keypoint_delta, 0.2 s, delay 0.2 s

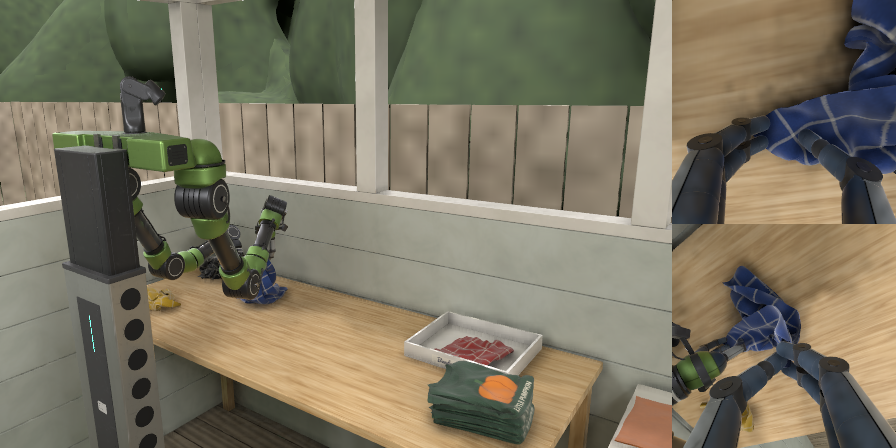R -287 656 2080, -7 99 8, 50 11 -86, 0, tips 0 -5 146, 12 1 147, -12 3 148. L -421 842 2202, 0 100 0, 60 0 -80, 30, tips 0 24 146, 12 -23 147, -12 -24 147. Base. Camera 1659, -1 25 97, 100 2 0

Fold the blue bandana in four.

R500500500t500510495i500492497m500490495 L504504494489502514495497507t500500500i500502500m500502500 B500500500
